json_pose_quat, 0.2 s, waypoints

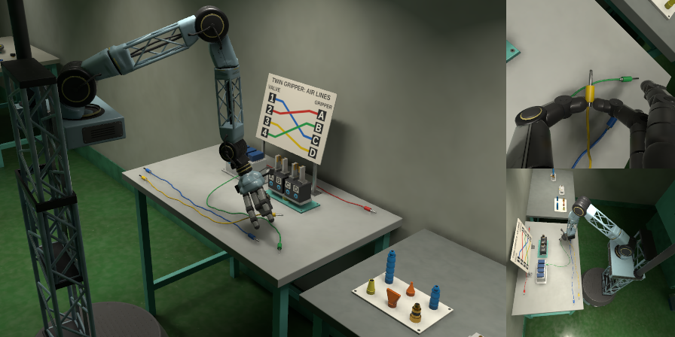R 612 -359 70, 24 -50 -83, -69 -69 21, 8, tips 0 -18 158, 30 95 176, 0 13 160, -30 94 176. Base. Camera -448 -1943 1116, 48 77 -41, 85 -53 0
{"arm": {"position": [0.612, -0.359, 0.070], "rotation": [0.199, 0.895, -0.340, 0.212], "gripper": 0.008, "thumb": [0.000, -0.018, 0.158], "index": [0.030, 0.095, 0.176], "middle": [0.000, 0.013, 0.160], "ring": [-0.030, 0.094, 0.176]}, "base": [0.000, 0.000, 0.000]}

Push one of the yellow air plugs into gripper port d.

{"arm": {"position": [0.636, -0.345, 0.071], "rotation": [0.179, 0.921, -0.258, 0.231], "gripper": 0.000, "thumb": [0.000, -0.007, 0.151], "middle": [0.000, -0.003, 0.150]}, "base": [0.000, 0.000, 0.001]}
